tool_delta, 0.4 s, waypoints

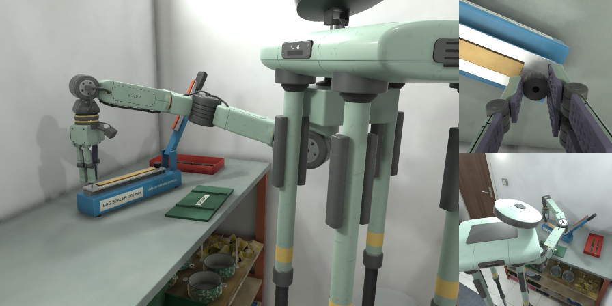R -391 321 1032, 0 100 -1, -25 -1 -97, 24. Base. Camera 436, 0 24 97, 100 -1 0

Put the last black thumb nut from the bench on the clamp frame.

R500499504500500500491 B500500500
